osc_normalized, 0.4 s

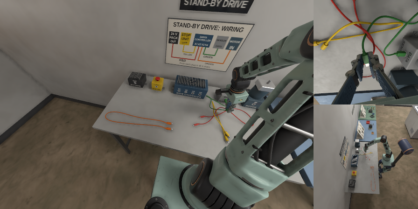R 482 -191 103, 10 -29 -95, 95 30 1, 15. Base. Camera -8 154 642, 59 16 -79, 25 -97 0

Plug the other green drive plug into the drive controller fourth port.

[0.145, 0.228, -0.012, 0.019, 0.009, 0.650, 1.00, 0.000, 0.000, 0.000]
